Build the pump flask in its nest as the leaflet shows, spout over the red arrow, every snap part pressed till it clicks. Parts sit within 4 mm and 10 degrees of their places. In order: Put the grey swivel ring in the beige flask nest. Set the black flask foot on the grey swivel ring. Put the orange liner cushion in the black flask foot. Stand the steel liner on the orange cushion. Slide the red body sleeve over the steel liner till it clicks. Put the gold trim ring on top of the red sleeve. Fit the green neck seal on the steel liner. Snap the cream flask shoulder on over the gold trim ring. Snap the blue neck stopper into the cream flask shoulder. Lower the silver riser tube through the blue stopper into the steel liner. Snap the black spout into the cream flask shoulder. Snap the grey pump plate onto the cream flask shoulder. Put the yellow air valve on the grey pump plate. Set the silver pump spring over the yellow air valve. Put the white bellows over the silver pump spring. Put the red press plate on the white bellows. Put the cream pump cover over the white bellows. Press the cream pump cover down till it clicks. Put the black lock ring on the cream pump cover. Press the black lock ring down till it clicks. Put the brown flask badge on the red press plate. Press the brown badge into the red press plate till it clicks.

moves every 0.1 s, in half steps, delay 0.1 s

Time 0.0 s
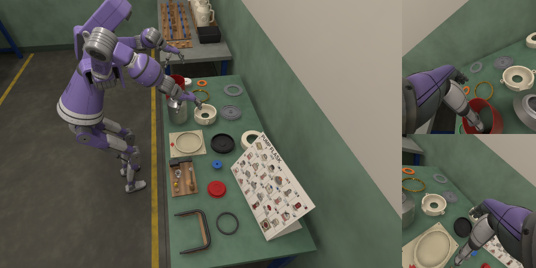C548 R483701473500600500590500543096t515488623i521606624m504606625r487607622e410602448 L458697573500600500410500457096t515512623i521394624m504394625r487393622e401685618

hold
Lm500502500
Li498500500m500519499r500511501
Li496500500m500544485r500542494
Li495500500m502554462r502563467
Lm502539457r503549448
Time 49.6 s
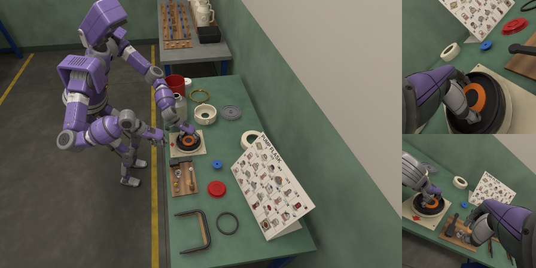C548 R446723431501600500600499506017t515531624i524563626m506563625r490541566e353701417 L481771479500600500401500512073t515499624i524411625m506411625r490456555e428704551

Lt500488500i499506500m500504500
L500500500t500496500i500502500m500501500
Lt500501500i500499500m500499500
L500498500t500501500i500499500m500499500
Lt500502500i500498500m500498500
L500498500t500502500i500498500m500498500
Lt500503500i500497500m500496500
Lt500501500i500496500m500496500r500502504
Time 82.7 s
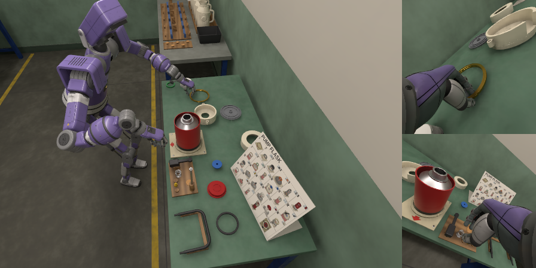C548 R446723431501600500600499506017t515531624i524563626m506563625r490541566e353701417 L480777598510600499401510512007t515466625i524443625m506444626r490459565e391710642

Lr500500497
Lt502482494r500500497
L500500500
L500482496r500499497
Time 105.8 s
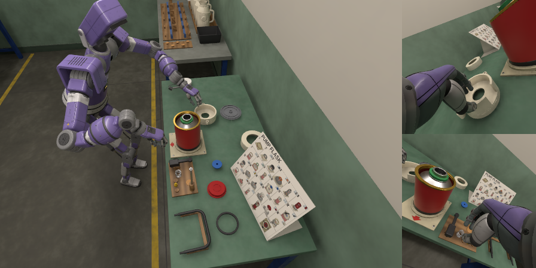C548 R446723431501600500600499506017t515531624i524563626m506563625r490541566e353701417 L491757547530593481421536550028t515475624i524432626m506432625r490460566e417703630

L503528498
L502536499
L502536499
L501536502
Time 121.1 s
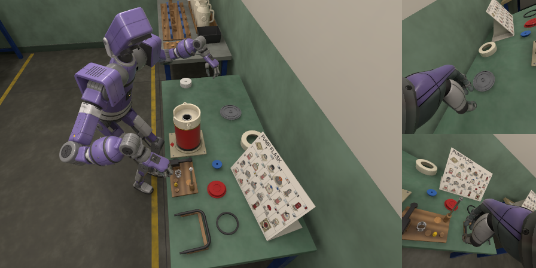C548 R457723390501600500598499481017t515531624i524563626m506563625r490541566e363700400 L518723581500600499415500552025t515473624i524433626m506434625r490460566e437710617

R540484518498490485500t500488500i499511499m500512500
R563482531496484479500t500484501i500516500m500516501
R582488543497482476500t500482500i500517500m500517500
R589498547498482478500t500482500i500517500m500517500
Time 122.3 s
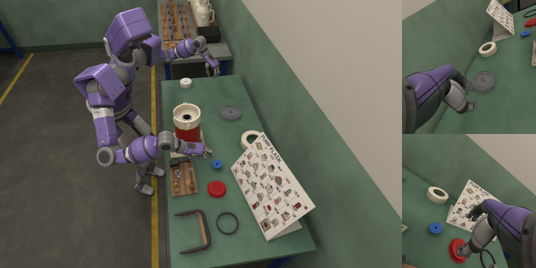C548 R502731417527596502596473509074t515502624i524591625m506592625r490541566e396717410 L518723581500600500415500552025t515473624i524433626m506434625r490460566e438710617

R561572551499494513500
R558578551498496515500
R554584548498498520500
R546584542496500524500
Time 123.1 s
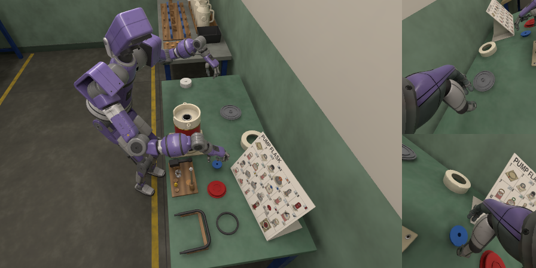C548 R523765437501600500599499515074t515502624i524591625m506592625r490541566e424720429 L518723581500600499415500552025t515473624i524433626m506434625r490460566e438710617

R500508500
hold
hold
hold
R500512500
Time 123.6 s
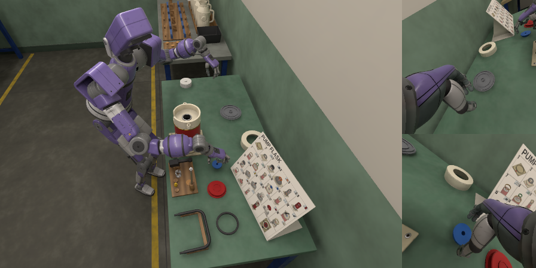C548 R523769437500600500599500514074t515502624i524591625m506592625r490541566e425720430 L518723581500600499415500552025t515473624i524433626m506434625r490460566e438710617

R500522500
R498526501
R498524501
R501516502
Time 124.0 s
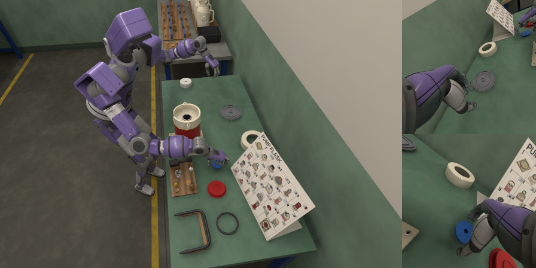C548 R523773437500600500599500514074t515502624i524591625m506592625r490541566e425721431 L518723581500600499415500552025t515473624i524433626m506434625r490460566e438710617

hold
hold
Rt500504500i500496500m500497500
Rt500506500i500494500m500495500
Ri500494500m500495500
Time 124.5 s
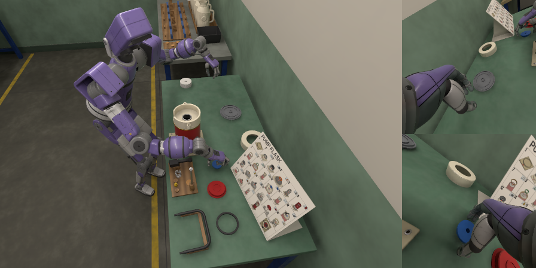C548 R523774437500600500599500514073t515503624i524590625m506591625r490541566e425721432 L518723581500600499415500552025t515473624i524433626m506434625r490460566e438710617

Rt500505500i500494500m500495500
Rt500505500i500494500m500495500
Rt500505500i500495500m500495500
Rt500505500i500495500m500495500
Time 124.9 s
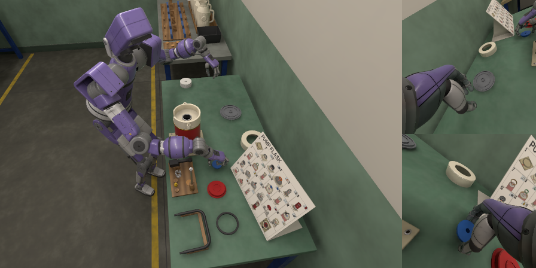C548 R523774437500600500599500514058t515510624i523582625m506584625r490541566e425721432 L518723581500600499415500552025t515473624i524433626m506434625r490460566e438710617

Rt500504500i500495500m500495500
Rt500499500i500501500m500495500
Rt500501500i500499500m501500500
Rt500508500i500497500m500498500r500500499
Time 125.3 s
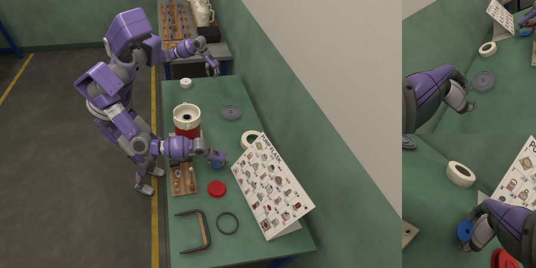C548 R523774437500600500599500514053t515511624i524579625m506579625r490541566e425721432 L518723581500600499415500552025t515473624i524433626m506434625r490460566e438710617

Rt500514499i500494500m500496499r500500497
Rt501516498i499493499m500494498
Rm500493498r500500497
Rt501515498i499491499m500492498r500500497
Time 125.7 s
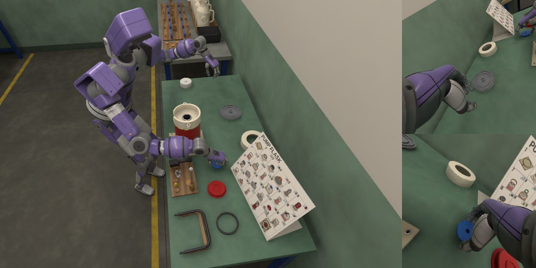C548 R523774437500600500599500514051t515513624i524579625m506579625r490541563e425721432 L518723581500600499415500552025t515473624i524433626m506434625r490460566e438710617

R500496500500498500500
R500478500r500500497
R500456500500496500500
R498430501500490500500r500501497
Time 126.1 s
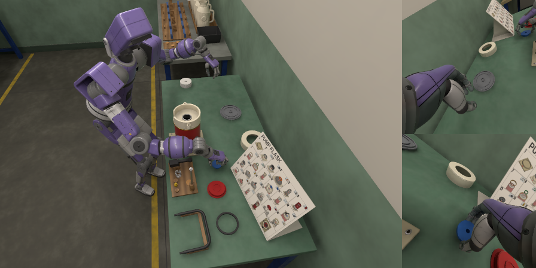C548 R523773437500600500599500515050t515513624i524578625m506579625r490541560e425721431 L518723581500600499415500552025t515473624i524433626m506434625r490460566e438710617

R497410502500482500500
R492400505500480500500
R489396509501480502500r500501499
R487398513501482502500
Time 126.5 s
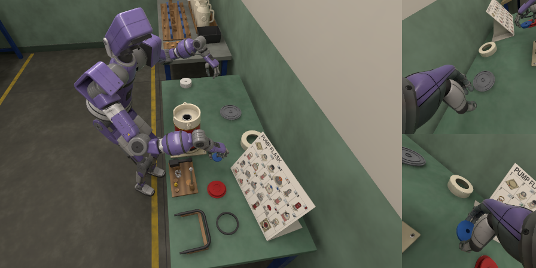C548 R522754438501600500597499525050t515513624i524578625m506579625r490542557e426717426 L518723581500600499415500552025t515473624i524433626m506434625r490460566e438710617

R482398516500482500500
R475404521501484502500
R471400525501484502500
R467406530499484503500
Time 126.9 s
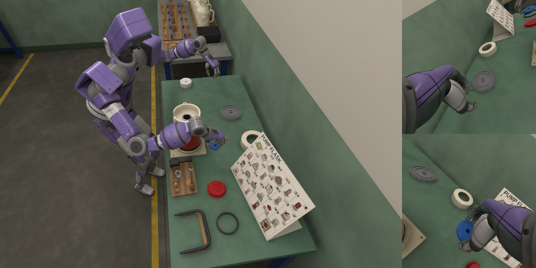C548 R518733441501600500593499537050t515513624i524578625m506579625r490542556e428711421 L518723581500600499415500552025t515473624i524433626m506434625r490460566e438710617

R464408537500484500500
R459412543501486502500
R453420546501486502500
R449424554501488502500
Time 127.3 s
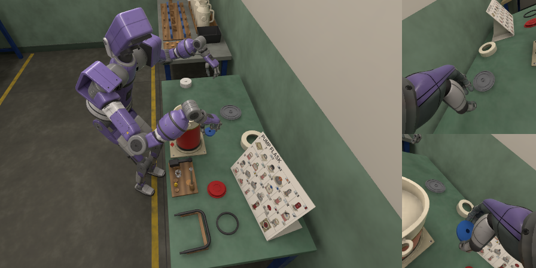C548 R510713449500600500588500547050t515513624i524578625m506579625r490542556e431705418 L518723581500600499415500552025t515473624i524433626m506434625r490460566e438710617

R445434556501488502500e515476498
R443442563501488502500e509468487
R437450566501490502500e505462478
R433468573501492502500e503466479
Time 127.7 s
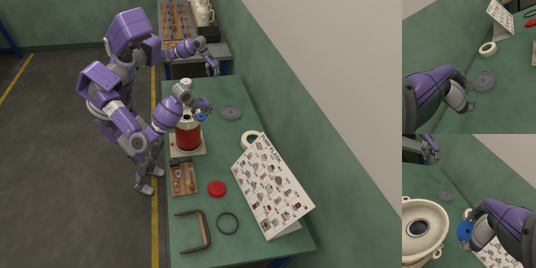C548 R496697463500600500583500556050t515513624i524578625m506579625r490542556e433698416 L518723581500600499415500552025t515473624i524433626m506434625r490460566e438710617

R435490572501492502500e498474482
R442524565501492502500e490500492
R454556551501494502500
R472566530503496501500
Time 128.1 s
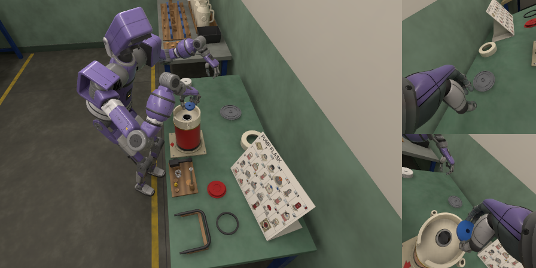C548 R484697475500600499580500560050t515513624i524578625m506579625r490542556e433695413 L518723581500600499415500552025t515473624i524433626m506434625r490460566e438710617

R489562512
R498554504501498502500t502515498r499501499
R500546500
R502526499
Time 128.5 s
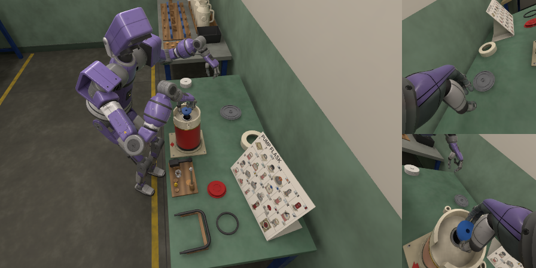C548 R480710480500600500579500562050t515513624i524578625m506579625r490543556e427704414 L518723581500600499415500552025t515473624i524433626m506434625r490460566e438710617

R500510500
hold
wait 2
R500502500
R502506499503500501500
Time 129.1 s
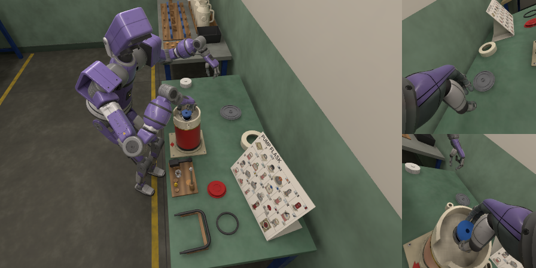C548 R480713479499600500579500562050t516513624i524578625m506579625r489543555e425705414 L518723581500600499415500552025t515473624i524433626m506434625r490460566e438710617

R502510499
R502512499503500501500
R502512499
R500510500
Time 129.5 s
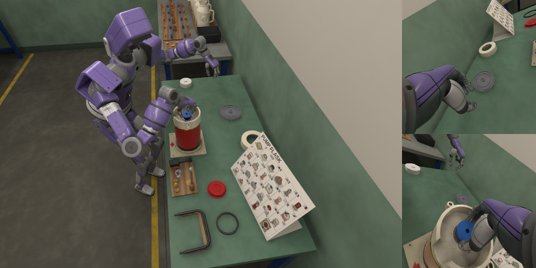C548 R480715479499600502579500562050t516513624i524578625m506579625r489543555e423707414 L518723581500600499415500552025t515473624i524433626m506434625r490460566e438710617

R500510500
R500510500
R500510500
R500510500
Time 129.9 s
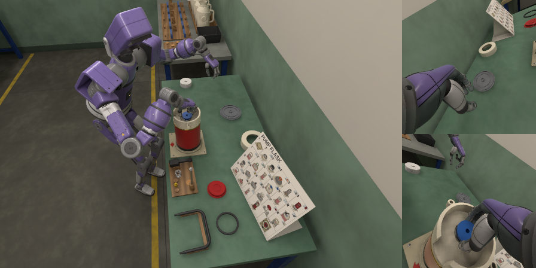C548 R480718479499600502579500562050t516513624i524578625m506579625r489543555e422708414 L518723581500600499415500552025t515473624i524433626m506434625r490460566e438710617

R500510500
R500512500
R500510500
R500500500
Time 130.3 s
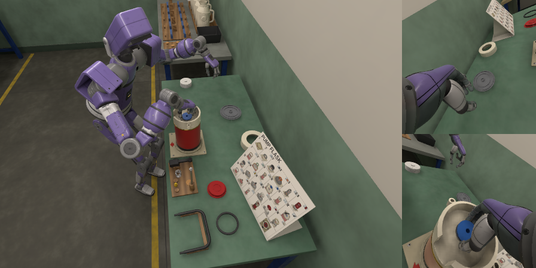C548 R480719479499600502579499562050t516513624i524578625m506579625r489543555e421708414 L518723581500600499415500552025t515473624i524433626m506434625r490460566e438710617

hold
hold
Rt500516498m500493499
hold
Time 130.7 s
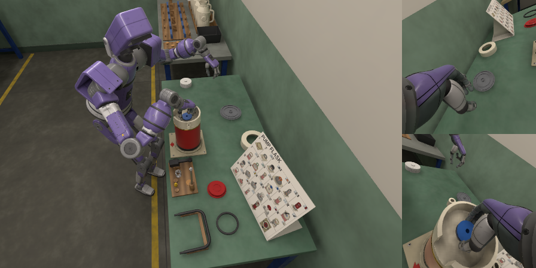C548 R480719479499600502578500562050t516513624i524578625m506579625r489543555e421708414 L518723581500600499415500552025t515473624i524433626m506434625r490460566e438710617

hold
Rt500513498i499493499m500494499
Rt500506500i500497500m500498500
Rt500499500i500501500m500501500
Rt500499500i500501500
Rt500499500i500502500m500502500
Rt500498500i500502500m500503500
Rt500496500i500505500m500505500
Rt500494500i500508500m500509500r500498504
Rt499496500m500509500r500499505
Rm500508500r501499505
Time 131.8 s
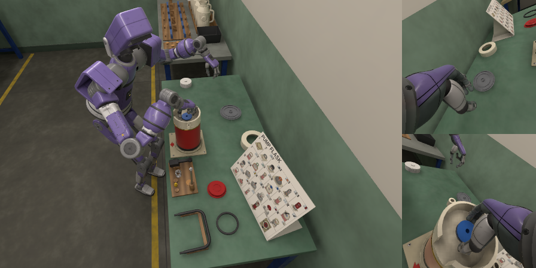C548 R480719479499600502579500562063t516507624i524585626m506585625r489543556e421708414 L518723581500600499415500552025t515473624i524433626m506434625r490460566e438710617

Rr501499505
Rr500499505
Rr500499504
Rm500499501
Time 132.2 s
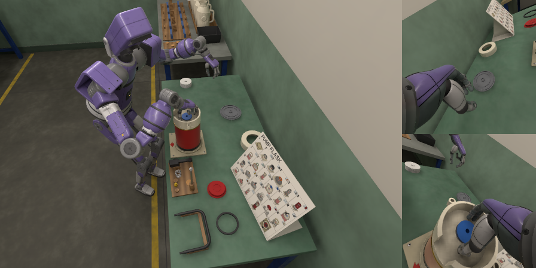C548 R480719479499600502579500562070t515505624i524588626m506592625r490541564e421708414 L518723581500600499415500552025t515473624i524433626m506434625r490460566e437710617

hold
R498498501m500498501
R498484501m500497500
R500464500
R500448500
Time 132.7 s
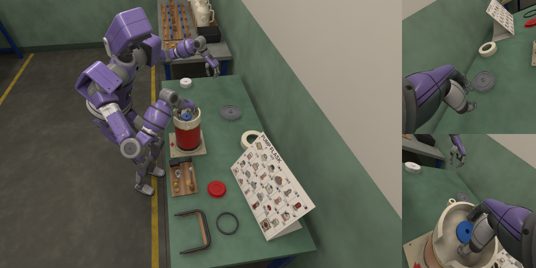C548 R480718479499600502579500562069t515505624i524588626m506590626r490540566e422708414 L518723581500600499415500552025t515473624i524433626m506434625r490460566e438710617

R501442497t500502500i499499500m500499500
R502452473500502500500t500508500i499493500m500493500
R503462441500506500500t500512500i500489500m500488500
R505480414500508500500t500512500i500489500m500488500
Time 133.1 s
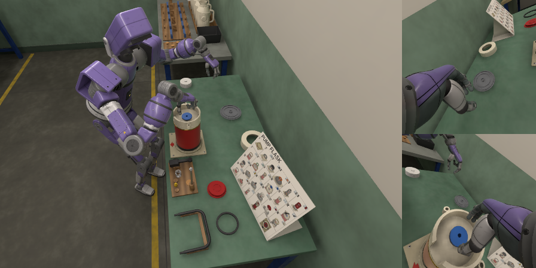C548 R481706477499600502579499561064t515508624i523586626m506587626r490540566e426702412 L518723581500600499415500552025t515473624i524433626m506434625r490460566e437710617

R507492396500510500500t500510500i500488500m500488500
R509502390500510500500t500509500i500489500m500489500
R507508389499510498500t500507500i500494500m500494500
R507512391497510499500t500503500i500497500m500496500
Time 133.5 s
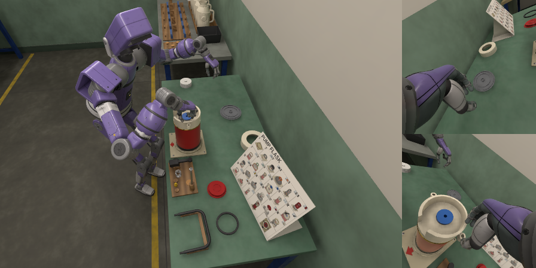C548 R482704456500600502583499556034t515522624i524571626m506571626r490540566e416699403 L518723581500600499415500552025t515473624i524433626m506434625r490460566e437710617

R507512389498510501500t500499500i500498500
R509514390498510501500t500503499i500496499m500497499
R507516391497510499500t500502500i500499500m500500499
R508520393497510499500i500501500m500501500
